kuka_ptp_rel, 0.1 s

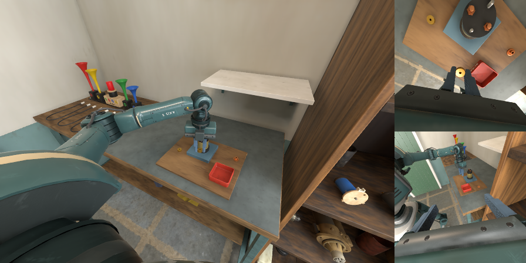R joints 32 56 4 114 -58 87 -39, 384 -227 356, 13 89 -43, 99 -11 7, 110. L joints 66 52 -64 98 -104 99 70, 476 283 128, 0 1 -100, 48 -88 -1, 20. Torso joints 446. Base. Head 34 36. Camera 102 48 537, 67 45 -59, 55 -83 0

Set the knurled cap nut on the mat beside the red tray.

L: PTP_REL {A1 -1.23, A2 0.59, A3 -1.24, A4 1.42, A5 -0.85, A6 -1.91, A7 -9.54}
L: GRIP(0.0)
